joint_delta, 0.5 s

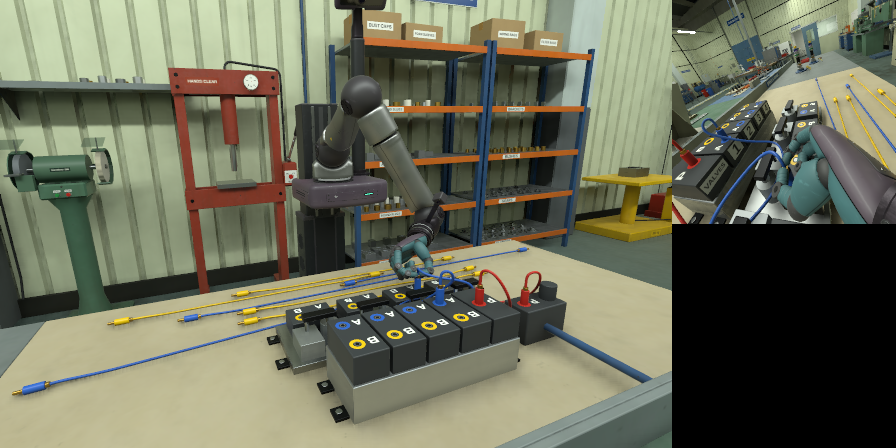R joints 8 67 31 104 59 -85 39, 603 -18 901, 82 -14 -55, -12 -99 9, 0, tips 19 37 105, 19 55 107, 7 43 67, -10 40 59, -21 40 54. Torso joints 745. Base. Camera 1193 -436 1212, -90 35 -25, 37 93 -3

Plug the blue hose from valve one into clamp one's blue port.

R489535489478490500512500t499503499i500496498m500501497r500502498l500501499 T499 B500500500
